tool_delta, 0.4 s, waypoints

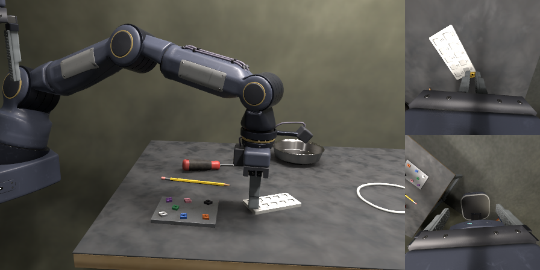R -334 56 491, 0 100 0, -75 0 -67, 110. L 111 316 634, 0 100 0, -17 0 -98, 12. Camera 1194, 1 27 96, 100 -2 0

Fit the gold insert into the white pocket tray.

R500500500500500500500 L497488489500500535488
